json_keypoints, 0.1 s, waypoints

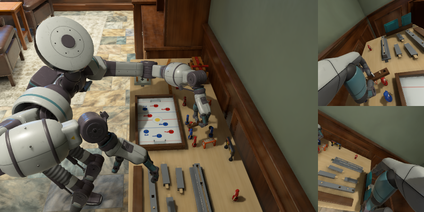R 543 -399 351, 0 0 -100, 100 0 0, 119, tips 21 -14 152, 30 130 154, 6 130 155. L 773 134 138, -4 -7 -100, -60 80 -3, 5, tips 24 -40 133, 27 -75 135, 9 -56 79. Base. Camera 711 -965 1127, -11 77 -63, 99 16 2
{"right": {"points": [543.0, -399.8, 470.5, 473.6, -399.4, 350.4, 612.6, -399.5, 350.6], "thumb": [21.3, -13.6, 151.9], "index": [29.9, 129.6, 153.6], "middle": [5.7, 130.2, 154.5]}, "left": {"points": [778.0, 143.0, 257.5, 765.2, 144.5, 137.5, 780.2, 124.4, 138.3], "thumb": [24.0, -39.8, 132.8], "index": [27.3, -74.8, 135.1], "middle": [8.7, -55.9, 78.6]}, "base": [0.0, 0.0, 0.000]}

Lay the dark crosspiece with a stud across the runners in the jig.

{"right": {"points": [542.9, -400.0, 470.4, 473.5, -400.0, 350.3, 612.5, -400.1, 350.4]}, "left": {"points": [751.9, 234.9, 257.3, 741.4, 230.4, 137.4, 758.2, 219.6, 138.0], "thumb": [25.1, -48.9, 129.4], "index": [28.7, -65.5, 130.6], "middle": [8.7, -56.0, 78.6]}, "base": [0.1, -0.3, 0.000]}
